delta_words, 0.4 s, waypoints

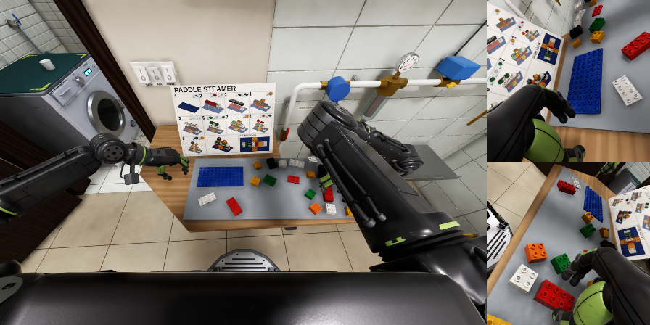R 332 551 275, 0 100 0, -99 0 17, 41, tips 15 19 124, 24 75 125, 6 74 125, -10 40 66, -21 39 60. L -245 507 316, -1 100 1, -83 0 -55, 41, tips 15 -19 124, 24 -75 125, 6 -75 125, -10 -40 66, -21 -39 59. Base. Head 0 54. Camera 607, 0 81 59, 100 0 0

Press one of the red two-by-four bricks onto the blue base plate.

R left 1 down 7 away 1 ccw 1 open 1t500500500i500500500m500501500r500500499l500500500 L right 0 close 1t500500500i500500500m500500499r500500500l500500500
